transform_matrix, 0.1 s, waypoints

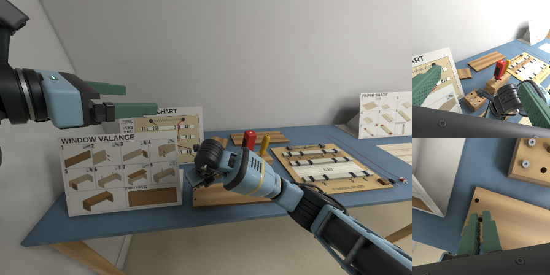R 503 -17 82, 26 14 -95, 50 -87 0, 6. L 446 109 450, 69 -67 -29, -71 -69 -10, 110. Base. Camera 161 -9 544, 82 -8 -57, -10 -99 0
right matrix: 0.829 0.496 0.259 0.503 0.474 -0.868 0.144 -0.017 0.297 0.003 -0.955 0.082; gripper: 0.006
left matrix: 0.137 -0.715 0.686 0.446 -0.274 -0.693 -0.668 0.109 0.952 -0.096 -0.290 0.450; gripper: 0.110
base: 0.000 0.000 0.000

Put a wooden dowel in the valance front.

right matrix: 0.803 0.541 0.251 0.481 0.517 -0.841 0.158 0.000 0.297 0.003 -0.955 0.069; gripper: 0.000
left matrix: 0.138 -0.714 0.687 0.446 -0.273 -0.694 -0.666 0.109 0.952 -0.095 -0.291 0.450
base: -0.001 0.000 0.000
